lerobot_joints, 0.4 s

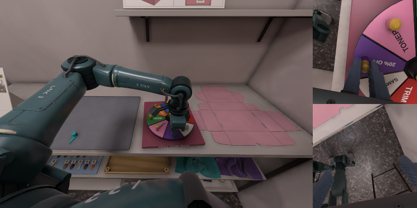R joints -6 108 18 113 -69 93 -152, 352 -398 1052, 0 0 -100, 0 -100 0, 110. L joints 96 21 -97 107 -86 83 10, 389 25 924, 0 0 -100, 97 25 0, 14. Torso joints 361. Base. Head 16 40. Camera 111 23 1298, 74 21 -64, 27 -96 0
{"right_j1.pos": -5.9, "right_j2.pos": 108.2, "right_j3.pos": 18.0, "right_j4.pos": 113.5, "right_j5.pos": -68.7, "right_j6.pos": 93.2, "right_j7.pos": -152.1, "right_grip.pos": 100, "left_j1.pos": 95.9, "left_j2.pos": 21.0, "left_j3.pos": -97.0, "left_j4.pos": 107.0, "left_j5.pos": -86.2, "left_j6.pos": 83.4, "left_j7.pos": 9.8, "left_grip.pos": 13, "t1.pos": 360.6, "forward.pos": 0.0, "left.pos": 0.0, "turn_left.pos": 0.0, "pan.pos": 15.8, "tilt.pos": 40.0}

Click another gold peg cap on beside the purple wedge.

{"right_j1.pos": -6.3, "right_j2.pos": 108.6, "right_j3.pos": 18.2, "right_j4.pos": 113.2, "right_j5.pos": -68.5, "right_j6.pos": 92.9, "right_j7.pos": -152.2, "right_grip.pos": 100, "left_j1.pos": 94.8, "left_j2.pos": 20.9, "left_j3.pos": -98.0, "left_j4.pos": 106.7, "left_j5.pos": -87.5, "left_j6.pos": 82.5, "left_j7.pos": 9.7, "left_grip.pos": 0, "t1.pos": 360.2, "forward.pos": -0.1, "left.pos": 0.1, "turn_left.pos": 0.0, "pan.pos": 15.7, "tilt.pos": 40.0}
